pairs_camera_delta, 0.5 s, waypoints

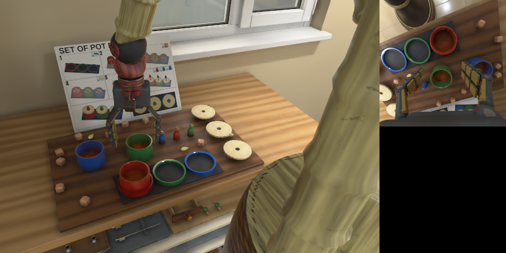R -157 36 828, -6 80 60, -99 4 -15, 104. Base. Camera 651, 6 -80 -59

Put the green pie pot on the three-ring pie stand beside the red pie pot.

position x=-4 y=-6 z=+69 rotation rx=-0.3 ry=+6.9 rz=+5.1 | base forward=+0 left=+0 turn_left=+0.0
